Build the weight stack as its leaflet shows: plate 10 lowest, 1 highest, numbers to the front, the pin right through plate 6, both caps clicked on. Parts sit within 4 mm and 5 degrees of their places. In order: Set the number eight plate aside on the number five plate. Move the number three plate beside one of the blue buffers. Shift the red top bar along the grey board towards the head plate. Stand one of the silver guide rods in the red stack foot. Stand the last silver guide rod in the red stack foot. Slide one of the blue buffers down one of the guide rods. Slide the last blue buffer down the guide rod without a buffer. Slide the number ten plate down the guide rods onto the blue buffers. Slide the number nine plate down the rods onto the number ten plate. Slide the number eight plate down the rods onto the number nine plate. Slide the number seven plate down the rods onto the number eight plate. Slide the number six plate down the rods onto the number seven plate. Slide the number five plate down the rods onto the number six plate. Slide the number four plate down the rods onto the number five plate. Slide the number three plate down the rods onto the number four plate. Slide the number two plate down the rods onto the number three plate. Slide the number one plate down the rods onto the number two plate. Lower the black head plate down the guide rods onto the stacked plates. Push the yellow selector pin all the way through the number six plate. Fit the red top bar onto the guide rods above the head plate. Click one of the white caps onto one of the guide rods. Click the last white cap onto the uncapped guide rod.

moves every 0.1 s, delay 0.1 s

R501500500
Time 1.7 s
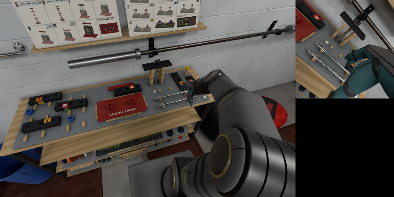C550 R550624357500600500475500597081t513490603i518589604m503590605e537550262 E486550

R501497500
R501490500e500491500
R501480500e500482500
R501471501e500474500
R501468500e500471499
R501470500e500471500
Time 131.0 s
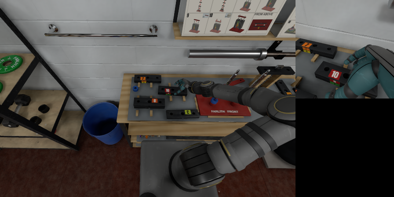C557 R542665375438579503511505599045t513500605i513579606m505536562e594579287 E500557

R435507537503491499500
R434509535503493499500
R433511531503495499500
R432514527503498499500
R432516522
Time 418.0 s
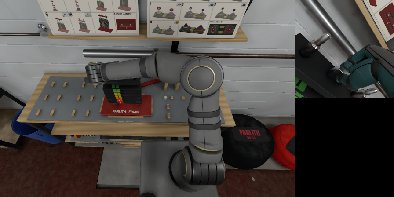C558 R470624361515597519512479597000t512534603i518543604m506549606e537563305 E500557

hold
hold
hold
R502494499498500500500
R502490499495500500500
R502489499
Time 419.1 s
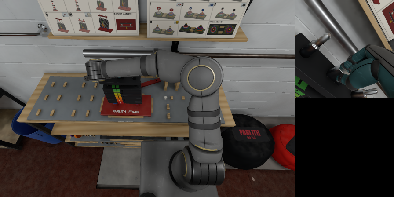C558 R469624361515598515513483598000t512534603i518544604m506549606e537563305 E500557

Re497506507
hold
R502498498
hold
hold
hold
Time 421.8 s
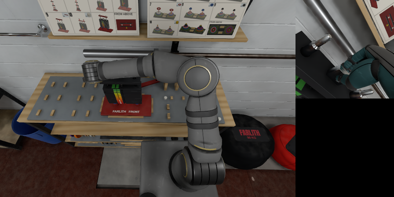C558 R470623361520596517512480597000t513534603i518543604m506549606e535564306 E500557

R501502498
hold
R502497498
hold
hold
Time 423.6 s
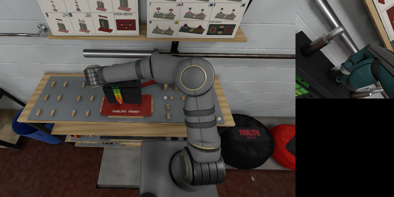C557 R469628361521596517512480597000t512534603i518543604m506549606e533566307 E500557

hold
hold
R501493498
R501496498501500500500
R501499498
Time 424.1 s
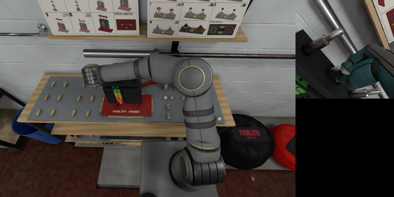C558 R470627361525595517511480597000t513534603i518543604m506549606e533565307 E500557

R501502498
hold
R502499498
hold
hold
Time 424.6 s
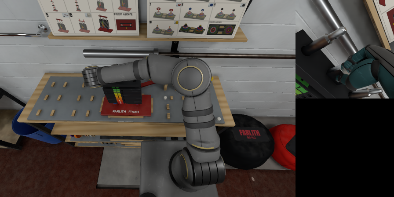C557 R469628361524595518511479597000t513534603i518544604m506549606e532566308 E500557

R502494499
R502490500500500501500
R502488500
R502487499501500502500e501502502
Re500503503
hold
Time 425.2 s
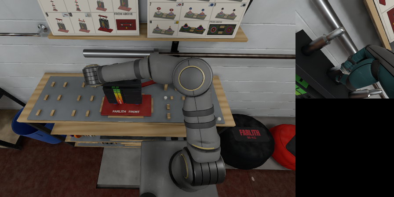C558 R470628362524596517511480597000t513534603i518543604m506549606e533565307 E500557

R501493498
R501496498
R501499498
R501502498
hold
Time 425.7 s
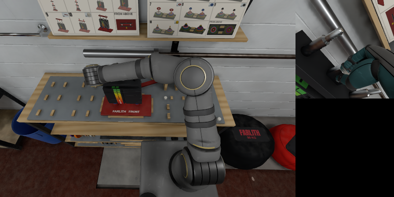C558 R470627361523596518511479597000t513534603i518543604m506549606e534566308 E500557

R501499498
hold
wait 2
R502494499501500500500
R502490499
R502489499502500500500
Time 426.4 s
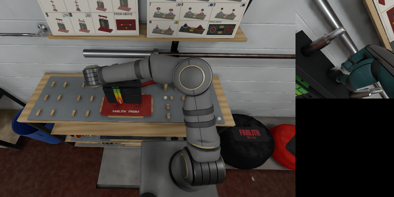C557 R469628362523596518511479597000t512534603i518544604m506549606e533566308 E500557

R502488498
hold
hold
R501492498
R501496498
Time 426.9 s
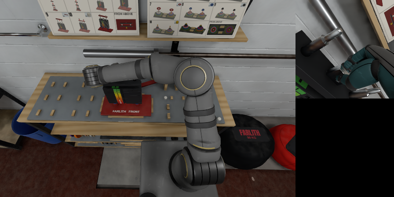C558 R470627361523596519511478597000t513534603i518543604m506549606e534565307 E500557

R501499498
R501502498
hold
hold
hold
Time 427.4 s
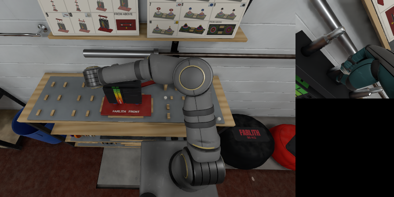C557 R469628362523595519511478597000t512534603i518544604m506549606e533566308 E500557

R502494499500499501500
R502490499
R502487499501499502500
R502485498501500502500
hold
hold
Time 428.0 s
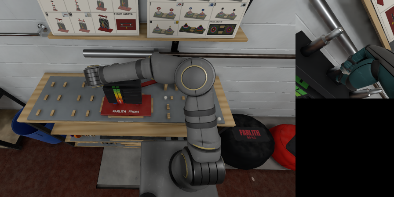C558 R470627362521596519511478597000t513534603i518543604m506549606e534565307 E500557

R501489497501500501500
hold
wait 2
R501489498499500500500
hold
hold
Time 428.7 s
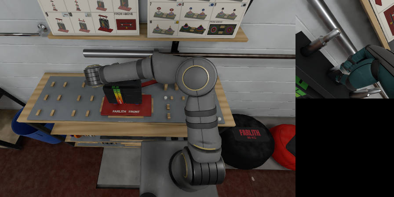C558 R470627361520596519511479597000t513534603i518543604m506549606e535564306 E500557

hold
hold
R501489497500500501500
R501489497499500501500
hold
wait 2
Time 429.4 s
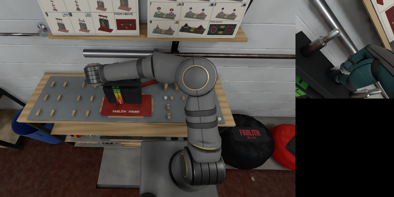C558 R470627361520596517511481597000t513534603i518543604m506549606e535565306 E500557

R501492497
R501494496501500500500
R501495495502500500500
R501495495502500500500
R501494496502500500500
hold
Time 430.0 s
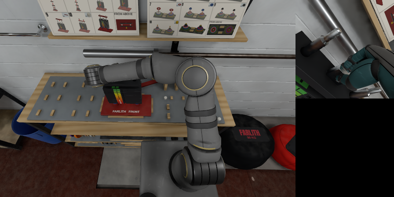C558 R469627361520596518511479597000t513534603i518543604m506549606e534565307 E500557

hold
hold
R502497497
R502501497
hold
R501499498500500501500
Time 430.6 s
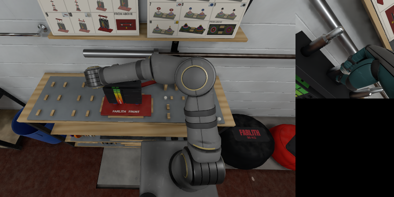C558 R469628361520596519511478597000t513534603i518544604m506549606e534565307 E500557

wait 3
R501495498
R501491498
hold
R501491497500500500500
hold
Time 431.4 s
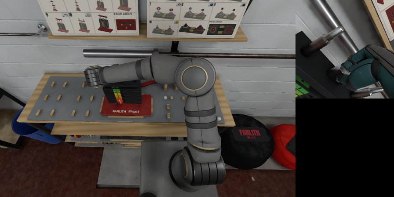C558 R469628361520596518512479597000t512534603i518544604m506549606e534565306 E500557

hold
hold
R502494497
R502497497
R502498498
R501497498
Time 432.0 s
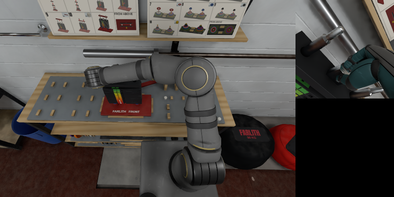C558 R469628361520596518511479597000t513534603i518544604m506549606e534565306 E500557

hold
hold
hold
R502498498
R502499498
R502500498
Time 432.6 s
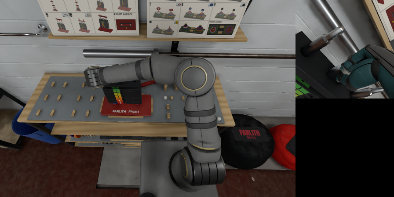C557 R469628361520596518512479597000t512535603i518544604m506549606e534565307 E500557

R502501499
hold
R502501499
Rt506533479m498484492
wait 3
R501495499501500500500
R501491499
R501490499502500500500e498503503
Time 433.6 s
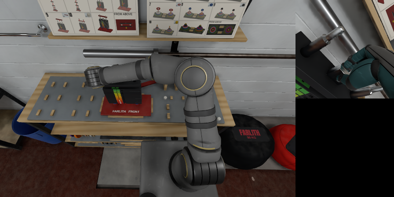C557 R469628361520596518512479597000t512535603i518544604m507550606e534565307 E500557

R501490499503500500500e498503503
Re498503503
hold
hold
hold
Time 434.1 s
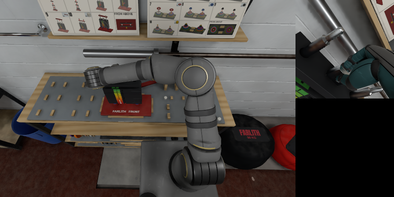C558 R469628361520596520512477597000t512534603i518543604m507549606e534565307 E500557

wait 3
R501492498
hold
hold
R501496498
R501499498
R501500498
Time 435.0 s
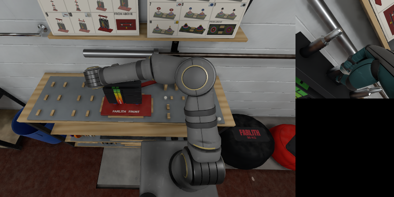C558 R469628361520596520512477597000t512534603i518543604m507549606e534565307 E500557

hold
hold
hold
R501494499
R501491500
R501491501499500500500
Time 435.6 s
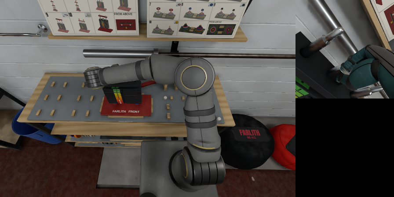C557 R469628361520596520512477597000t512534603i518543604m507549606e534565308 E500557

R501491502
R501491502499500501500
R502491501
R502491501
R502492500500500500500
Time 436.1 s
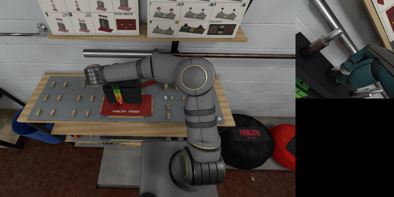C558 R469628362520596518512479597000t512534603i518543604m507549606e534566307 E500557

hold
R501492499
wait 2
R501492497
R501492495502500501500
hold
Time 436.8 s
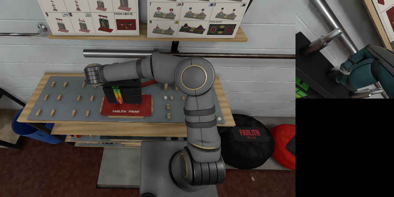C558 R469627362520596518512480597000t512534603i518543604m507549606e534566308 E500557

hold
hold
hold
R501496497
R501499497
R501500497
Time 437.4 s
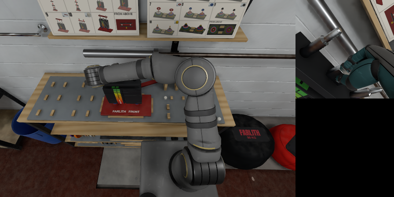C558 R469627362520596519512478597000t512534603i518543604m507549606e534565307 E500557

hold
hold
hold
R502494499
R502491499500500499500
R502490500500500498500
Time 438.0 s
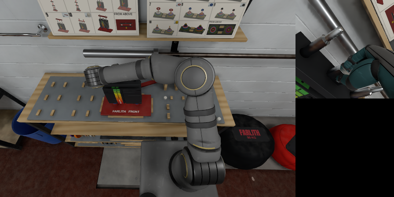C557 R469628362520596519512479597000t512534603i518543604m507549606e534565307 E500557

R501490499500500497500
hold
hold
hold
R502492498501500500500
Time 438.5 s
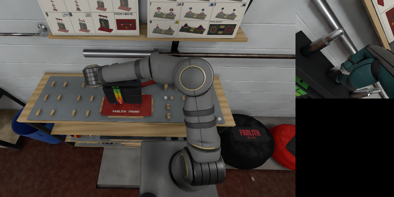C558 R469627362523596518511479597000t513534603i518543604m507549606e533565307 E500557

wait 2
R501497498
R501500498
R501500498
R501498498
hold
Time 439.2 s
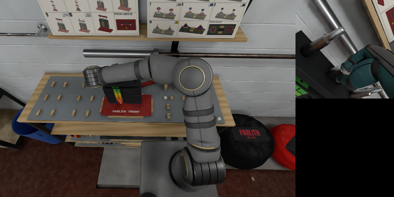C557 R469628362523596519511478597000t512534603i518543604m507549606e533566307 E500557

hold
R501494499
R501491499500500501500
R502491499501500503500
R502491498501500506500
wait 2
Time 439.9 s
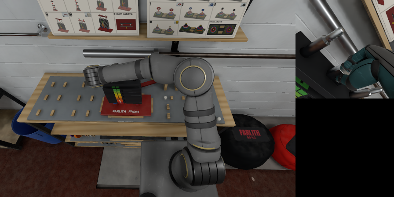C558 R469628362521596519512479597000t512534603i518543604m507549606e534565307 E500557

hold
hold
hold
R501495498
R501498498
R501499498
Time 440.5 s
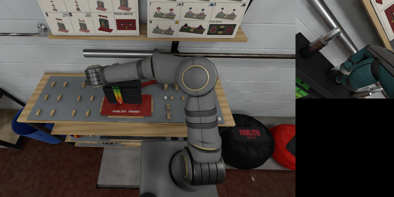C558 R469628362518597519512479597000t512534603i518543604m507549606e535565306 E500557

hold
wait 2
R502494498501499500500
R502491498503500499500
R501491497506500498500
R501491497508500498500
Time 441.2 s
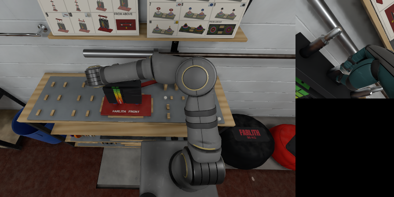C557 R469628362518596519512478597000t512534603i518543604m507549606e534565307 E500557

hold
R501491497505499500500
hold
hold
R501492498502500500500
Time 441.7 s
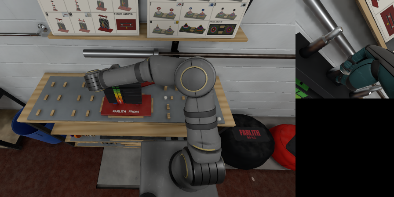C558 R469627361520595525511472595000t512533603i518544604m507549606e534564305 E500557

R501492498
hold
R501493498
R501496498e497507507
R501499498e496508508
R501500498e496507507
Re495505504
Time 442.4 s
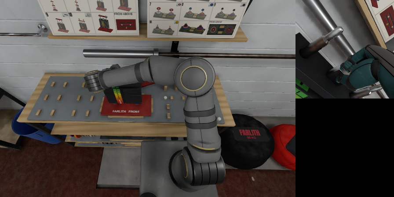C558 R469628361520594526511471595000t512534603i518544604m507549606e534565306 E500557

hold
hold
R502495499499500500500
R502492499498500500500
R503491499497500501500
R504491498498500501500
